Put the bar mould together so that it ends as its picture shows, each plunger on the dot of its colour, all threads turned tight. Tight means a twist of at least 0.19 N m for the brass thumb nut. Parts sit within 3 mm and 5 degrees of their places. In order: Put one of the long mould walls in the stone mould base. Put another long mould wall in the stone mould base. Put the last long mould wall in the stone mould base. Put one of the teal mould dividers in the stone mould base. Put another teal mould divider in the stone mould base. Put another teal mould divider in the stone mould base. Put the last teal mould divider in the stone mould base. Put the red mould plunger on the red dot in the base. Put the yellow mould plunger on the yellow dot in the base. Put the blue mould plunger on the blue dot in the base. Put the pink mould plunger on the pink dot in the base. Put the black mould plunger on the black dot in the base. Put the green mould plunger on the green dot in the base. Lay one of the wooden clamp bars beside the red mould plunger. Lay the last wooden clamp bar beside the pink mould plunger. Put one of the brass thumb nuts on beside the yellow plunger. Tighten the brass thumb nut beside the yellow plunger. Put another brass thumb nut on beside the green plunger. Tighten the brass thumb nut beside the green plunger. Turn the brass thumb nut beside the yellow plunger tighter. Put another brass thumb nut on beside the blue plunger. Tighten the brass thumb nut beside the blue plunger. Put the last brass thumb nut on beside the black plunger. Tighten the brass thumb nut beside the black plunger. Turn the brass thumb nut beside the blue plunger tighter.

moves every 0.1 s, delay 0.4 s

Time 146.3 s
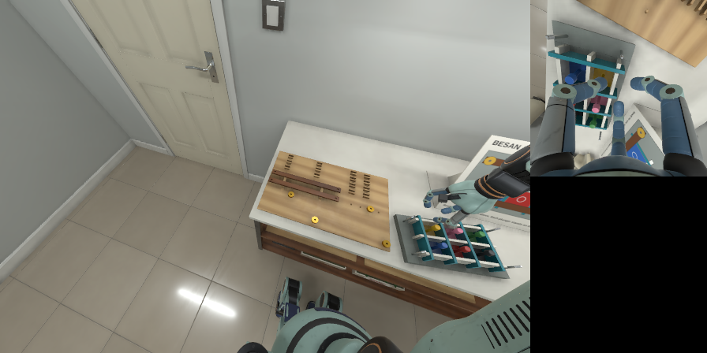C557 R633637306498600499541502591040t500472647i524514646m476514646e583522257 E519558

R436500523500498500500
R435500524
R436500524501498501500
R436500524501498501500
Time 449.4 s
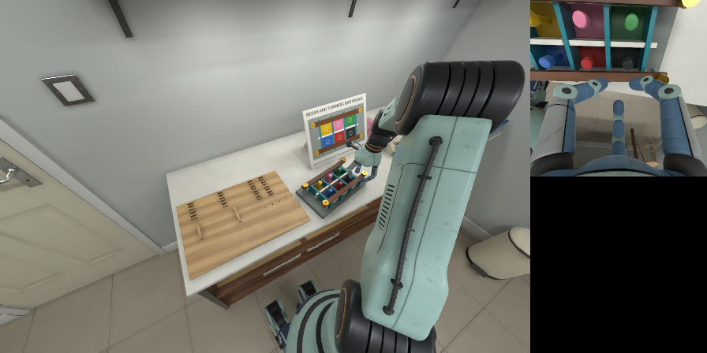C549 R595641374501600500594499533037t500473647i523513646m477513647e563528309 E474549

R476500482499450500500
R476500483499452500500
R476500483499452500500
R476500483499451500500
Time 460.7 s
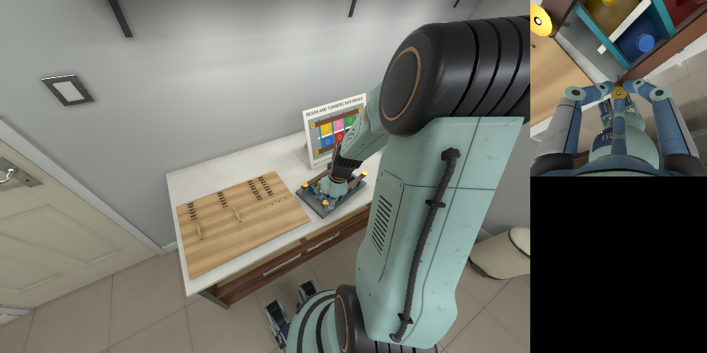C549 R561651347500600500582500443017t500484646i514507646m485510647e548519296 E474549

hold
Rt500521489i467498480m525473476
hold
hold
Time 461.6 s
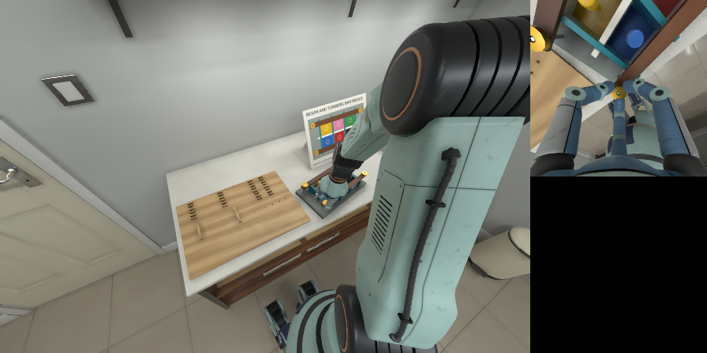C549 R561650347500600500570500429018t500484647i515507646m485511647e548519296 E474549

R500500499t500492500i505507500m493502500
Rt500495500m496501500
Ri502502500
Rm500499500
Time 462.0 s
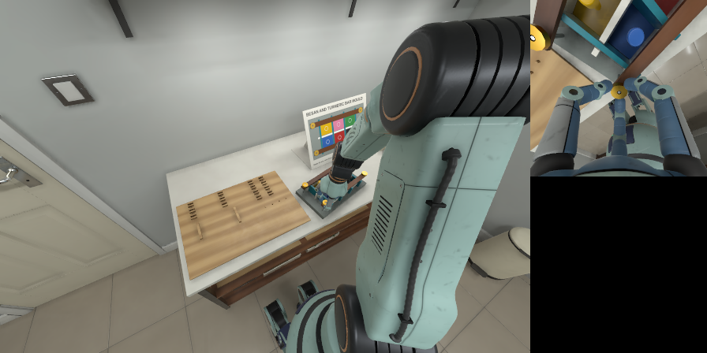C549 R560650347500600500570500428028t500479647i519509647m481513647e548519296 E474549

Ri500499500
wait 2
R500500500500483499500t500501500i499499500m501499500
R500500500500469499500
R500500500500477500500i499500500
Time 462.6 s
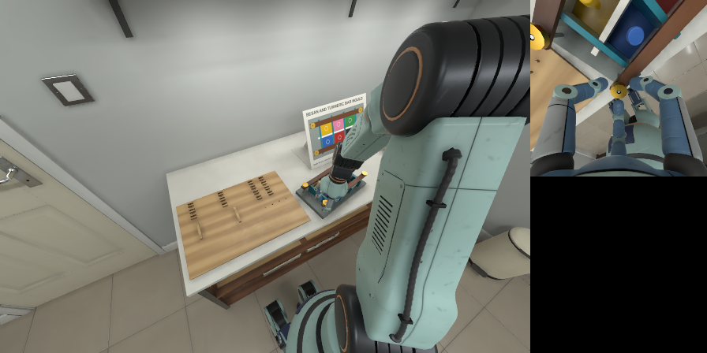C549 R561650347500600500570500428037t500474647i523513647m477513647e548519296 E474549

hold
hold
R500500500500500500500
hold
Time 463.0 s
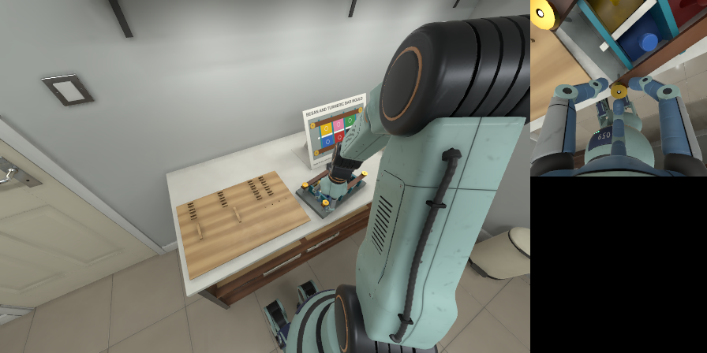C549 R561650347500600500587500451035t500475647i522512647m478512647e548518296 E474549

hold
Rt500505500i495497500m505497500
hold
Rt500505500i495497500m505497500
Rt500505500i495497500m505497500
Rt500505500i495497500m505497500
Rt500501499i498499499m502499499
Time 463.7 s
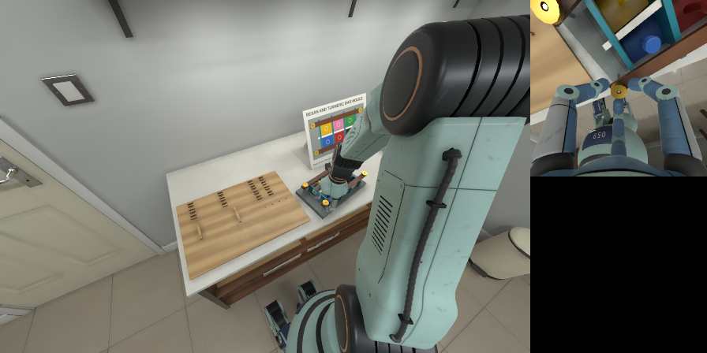C549 R561650347500600500588500452027t500478647i519511647m482510647e548519296 E474549

Rt500509495i487493493m513493493
Rt500518490i477487485m523487485
Rt500524487i471483479m529484479
hold
R500499500t500522488m527485480
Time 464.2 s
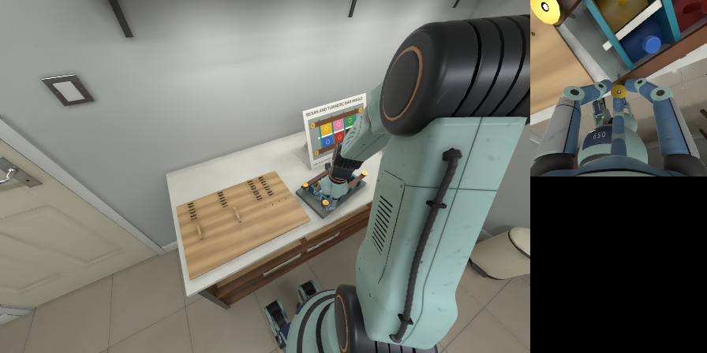C549 R561650347500600500588500452021t500481647i517509648m484509647e548519296 E474549

Ri471484479
R500499500500506500500
R500499500500517500500
R500499500500526500500
R500499500500528500500
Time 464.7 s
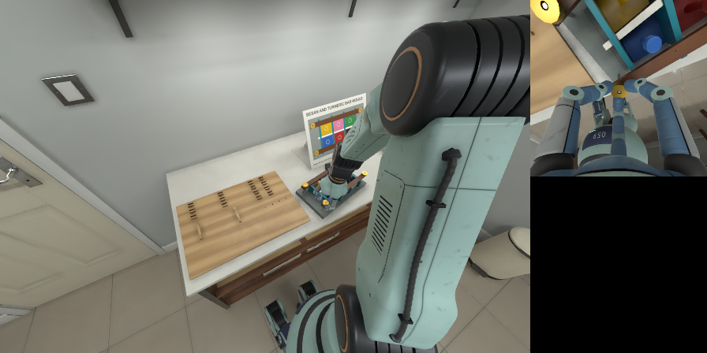C549 R560651347500600500588500452018t500483646i516508647m486508646e548519296 E474549

R500499500500522500500i469488479m525481480
R500499500500510500500t500519490i470492482m521481483
Rt500515492i473496486m516481487
Rt500517491i470496484m518479484
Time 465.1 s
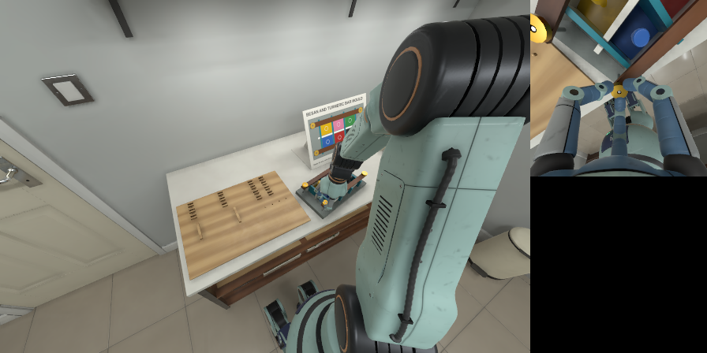C549 R560651347500600500568500426018t500484646i518504646m489511646e548519296 E474549

Rt500520489i467494481m521477481
Rt500521488i466494479m522476480
Ri466495479m522475480
Ri465495479
Rt501520488i465496479
R500498499t501520488m521474479
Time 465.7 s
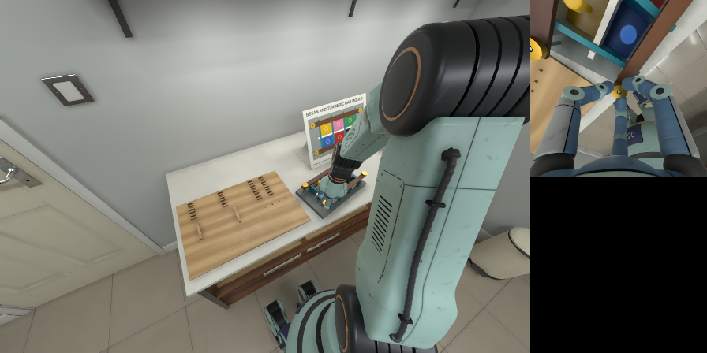C549 R560651347500600500561500421018t500484646i517504646m488511646e548519296 E474549

hold
Rt501520488i465497479m521473479
hold
Rt501521489i464498479m521473479
Rt501516492i471496484m519481484
Rt500505497i490498496m506493496
Rt500499500i501500500m499500500
Rt500497500i502502500m497501500
Rt500496500i503503500m496502500
Rt500492500i504507500m491503500
Rt500494500i504508499m492501500
Ri502505500
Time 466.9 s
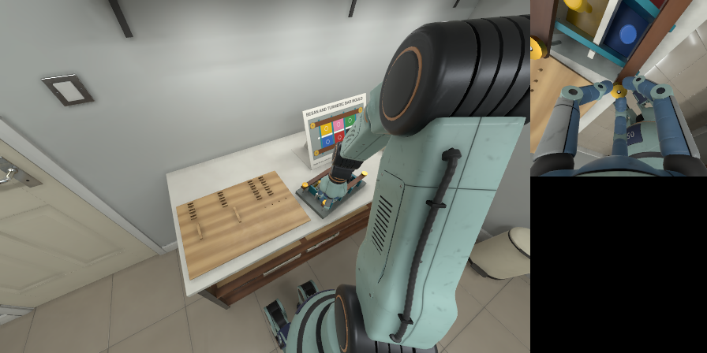C549 R560650347500600500561500421023t500481646i520505647m486512646e548518296 E474549

Ri500502500
hold
hold
hold
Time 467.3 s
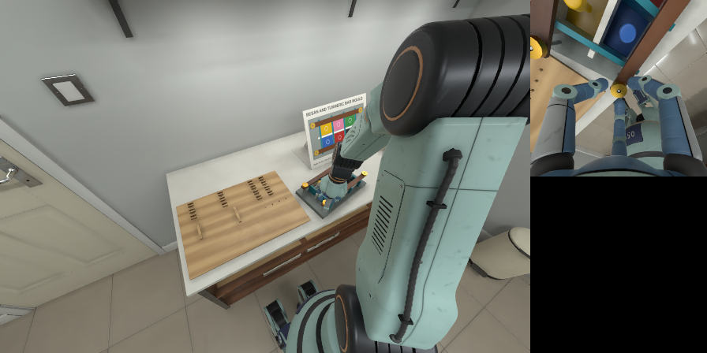C549 R560650347500600500561500421036t500474646i523512646m478514646e548518296 E474549

hold
hold
R500501500
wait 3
R500500500500477500500i498500499m502498499
R500500500500458500500t500504499i493497498m507495498
R500500500500469500500t500501500i498499500m502499500
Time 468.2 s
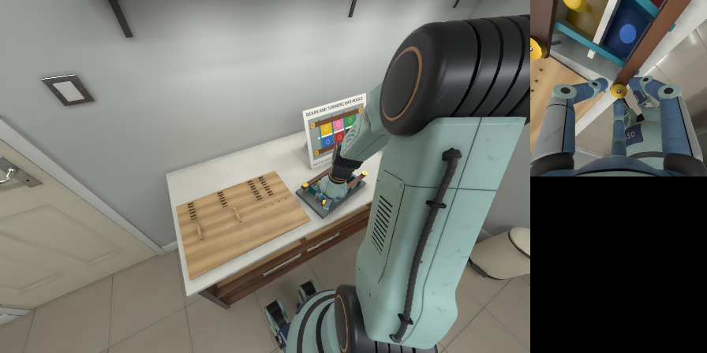C549 R560650347500600500561500421036t500474646i523512646m478514646e548519296 E474549

R500500500500489500500t500505499i494496498m506496498
Rt500499501i503502501m497502501
hold
Ri504503502
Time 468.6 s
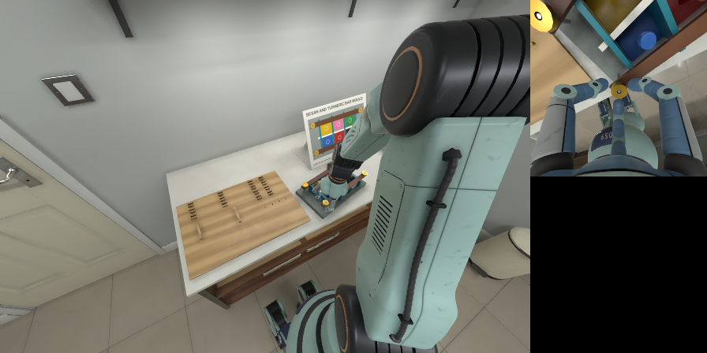C549 R560650347500600500587500450029t500476645i519511645m482511645e548518296 E474549

Ri502501501
Rt500504500i497498500m503498500
hold
Rt500504500i496498500
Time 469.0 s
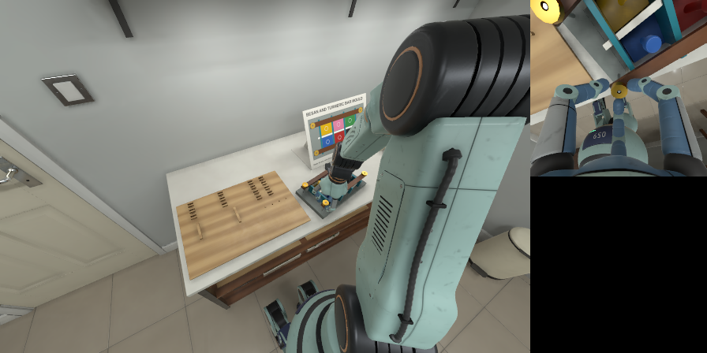C549 R560650347500600500588500452033t500475646i522513646m479512646e548518296 E474549

Rt500504500i496498500m503498500
Rt500504500i496498500m503498500
Rt500504500i500500501m503498500
Rt500499500i501500500m504498501
Rt500501499i498499499m501500500
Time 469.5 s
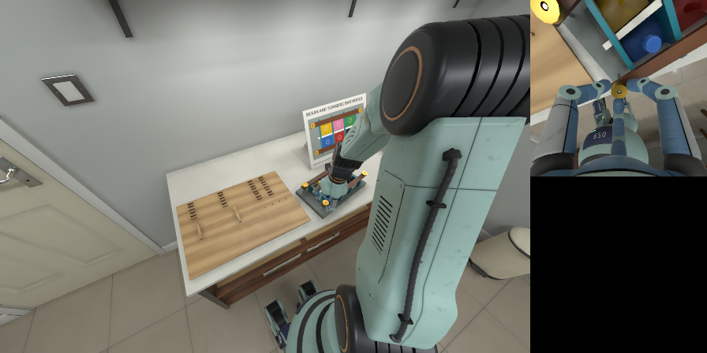C549 R560650347500600500588500452026t500480646i518511646m482510646e548518296 E474549

Rt500510495i486492493m510494494
Rt500518492i478488488m518490488
Rt500517492i478488487m519489488
Ri479488487
R501499500500502500500t500518491i476486485m521488486
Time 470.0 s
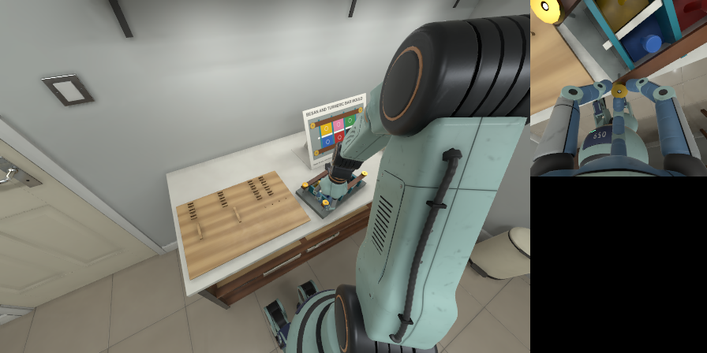C549 R560650347500600500588500452020t500482646i516509646m486508646e548518296 E474549

R501499500500512500500t500520489i474485482m523487484
R501499500500522500500t500522488i471484480m525486482
R501499500500527500500m525485482
R501499500500527500500i470487481
R500499500500517500500i470490481m523482482
hold
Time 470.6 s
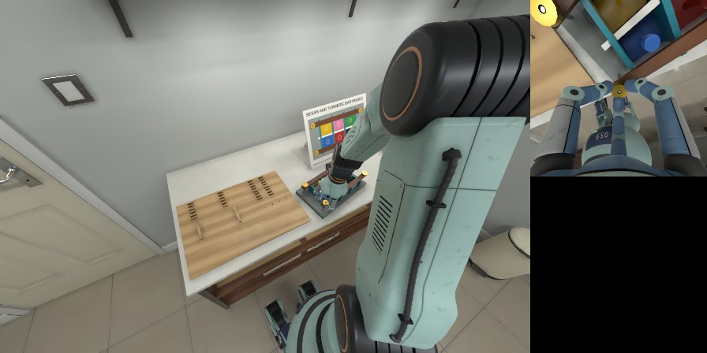C549 R560651347500600500582500442018t500483646i517508646m487509645e548518296 E474549

Ri469493481m522478481
hold
Ri468494481m521477481
hold
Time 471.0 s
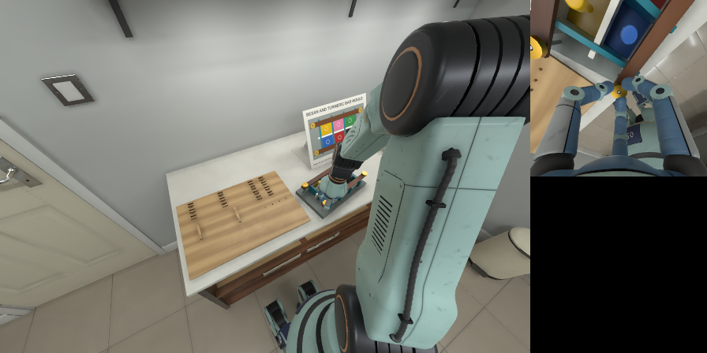C549 R560651347500600500561500421018t500484646i517504646m489512645e548519296 E474549

Ri467496481m521476481
hold
hold
R500498499i467497481m520475481
hold
Ri466498480m520474480
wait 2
Rt500511495i481498492m513488492
Rt500499500i500499500m501500500
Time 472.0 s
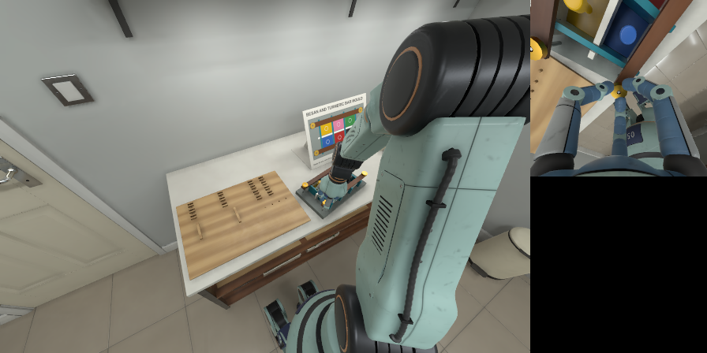C549 R561651347500600500561500421018t500484646i517505646m487511646e548519296 E474549

Rt500498500i502501500m498501500
Rt500496500i503502500m496501500
Rt500494500i504506500m492502500
Rt500493500i504507500m493502500
Rt500496500i502506500m495501500
Ri500503500
Rm498499500
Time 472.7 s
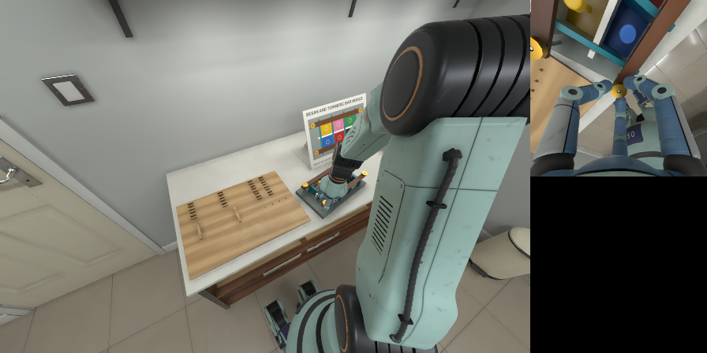C549 R560650347500600500561500421025t500480646i521506646m485512646e548518296 E474549

hold
hold
hold
hold
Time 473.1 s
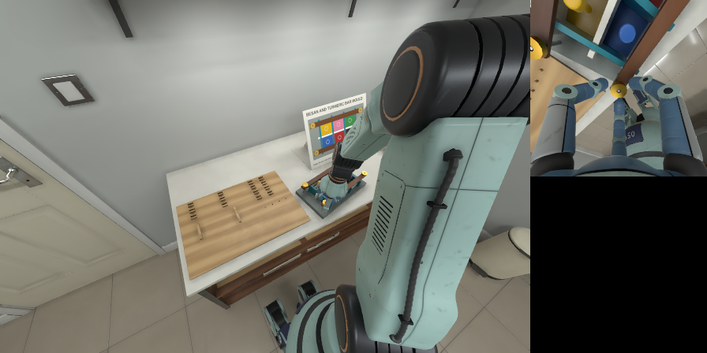C549 R561650347500600500561500421036t500474646i523513647m478513646e548518296 E474549

R500501500
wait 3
R500497500t500488500i510506500m490506500
R500493500
R500484500
R500474499
R499465495
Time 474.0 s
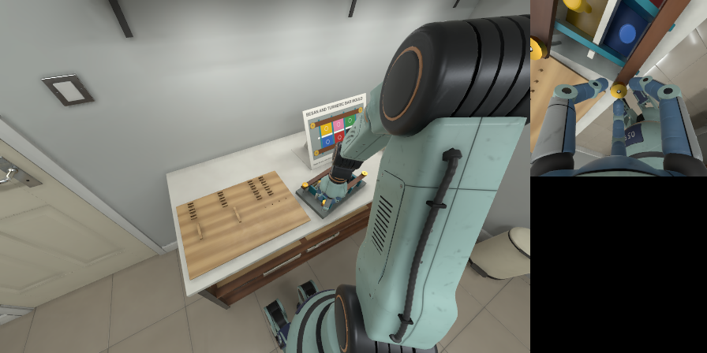C549 R560650347500600500561500421037t500474646i523513647m477513646e548518296 E474549

R499461490
R498463482
R497467475
R496469470
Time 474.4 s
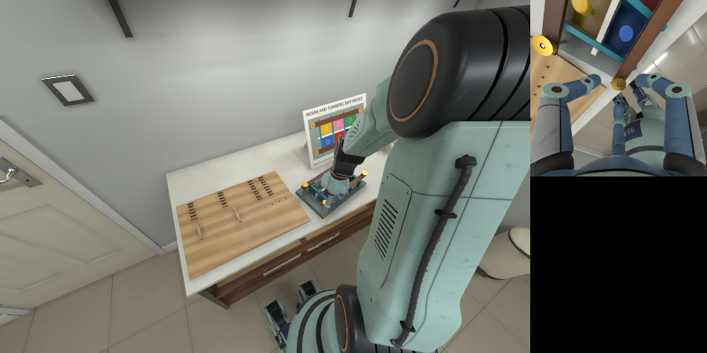C549 R560642346500600500561500421059t500463646i532518647m468518646e546514287 E474549

R496471468
R496477474
R497482480
R499491489
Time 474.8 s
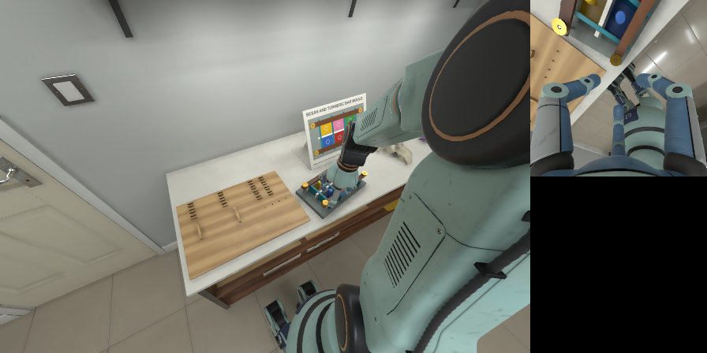C549 R559626338500600501561500421059t500462646i533518647m468519646e543509268 E474549

hold
hold
R500500501
hold
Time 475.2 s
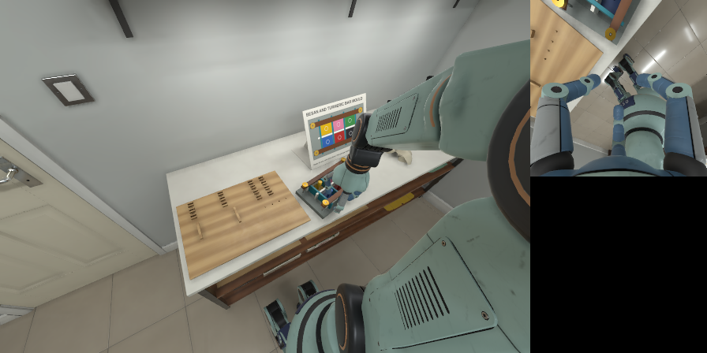C549 R558617327500600501561500421059t500462646i533518647m468519646e541507255 E474549

hold
R486500502
R471499504
R457499506
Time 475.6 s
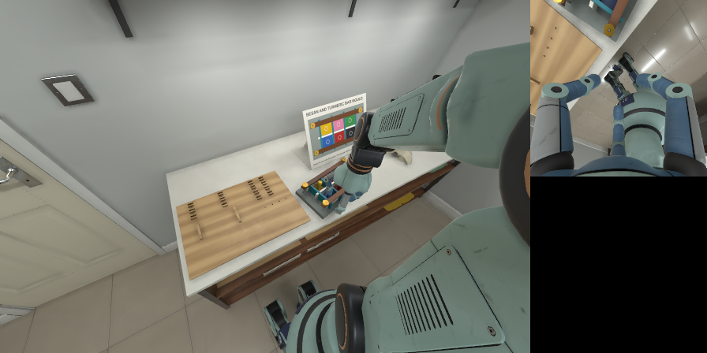C549 R558616327500600500561500421059t500462646i533518647m468519646e541507256 E474549

R448499508
R444499508
R444498508
R443498508
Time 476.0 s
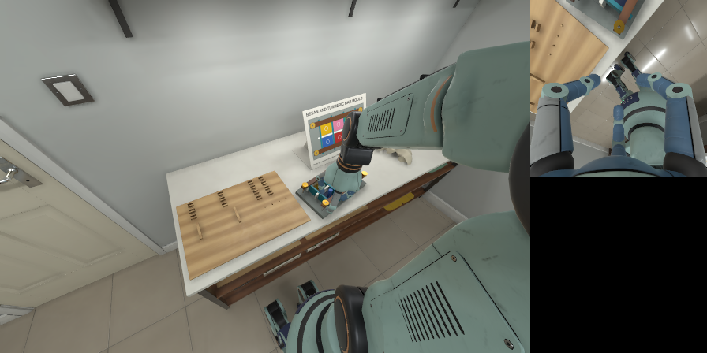C549 R547616328501600500561499421059t500462646i533518647m468519646e542507255 E474549

R445499507
R456499506500500502500
R468499504
R484500502
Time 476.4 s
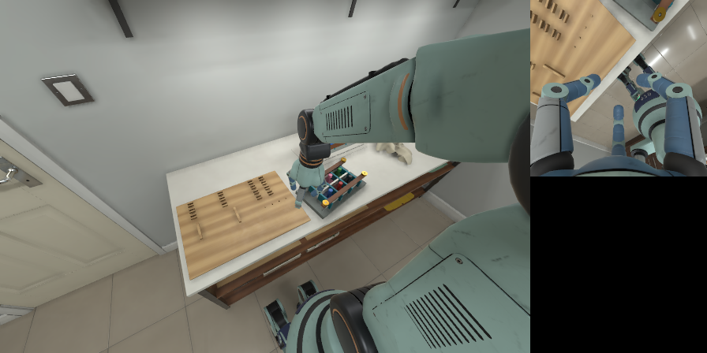C549 R523615331502600500561499421059t500462646i533518647m468519646e544508261 E474549

R495500501
hold
R500500500
hold
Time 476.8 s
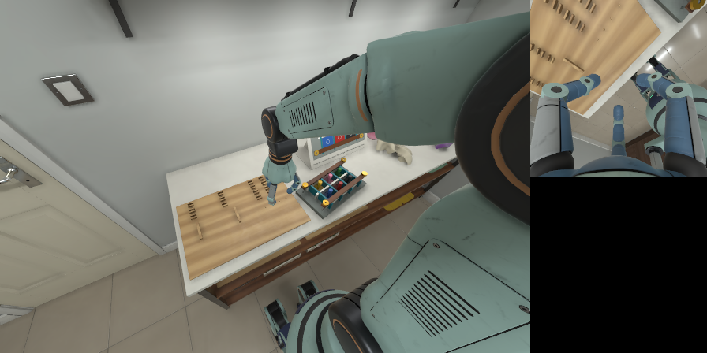C549 R509615333501600500561499421059t500462646i533518647m468519646e542508266 E474549

hold
hold
hold
hold
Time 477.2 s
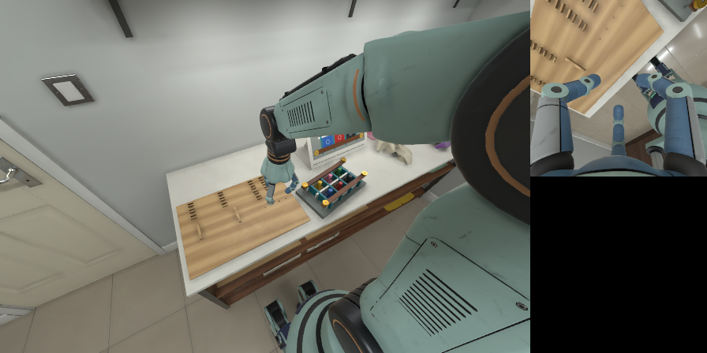C549 R509615333500600500561500421059t500462646i533518647m468519646e542508266 E474549

hold
hold
hold
hold
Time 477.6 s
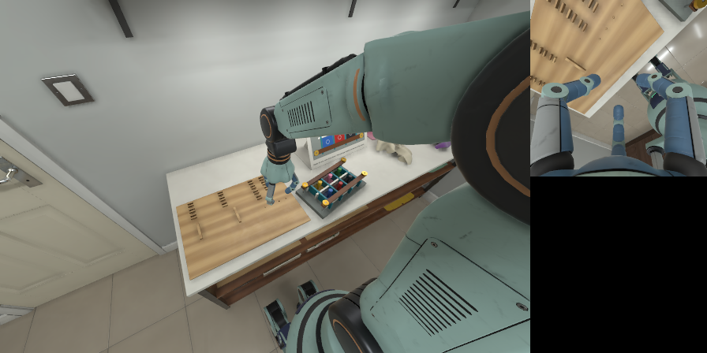C549 R509615333500600500561500421059t500462646i533518647m468519646e542508266 E474549

hold
hold
hold
hold
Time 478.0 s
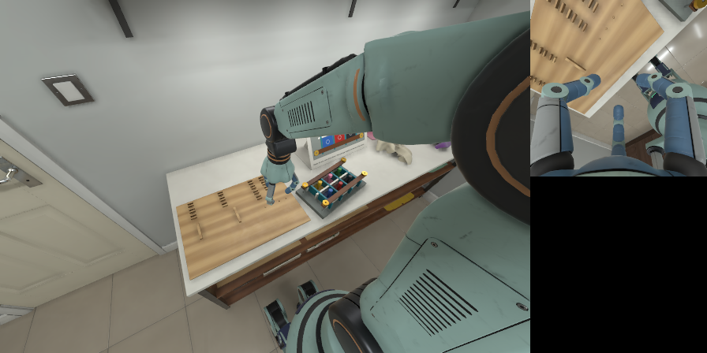C549 R509615333500600500561500421059t500462646i533518647m468519646e542508266 E474549

done
